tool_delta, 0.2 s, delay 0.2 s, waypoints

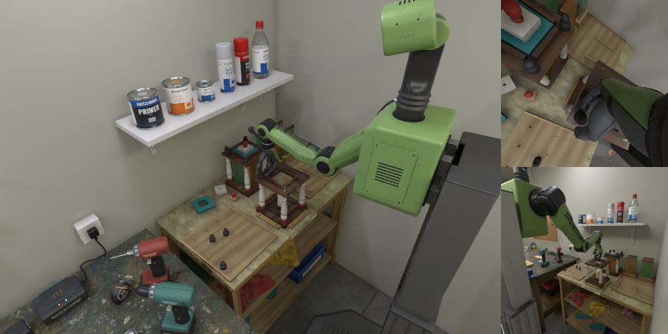R 9 830 1109, -43 82 -37, 62 57 54, 38, tips 15 20 124, 24 73 125, 7 73 125, -10 40 66. Base. Camera 1067, -3 58 81, 100 5 0

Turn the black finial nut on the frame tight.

R503498501499438412501t500499500i500500500m500500500r500500500 B500500499
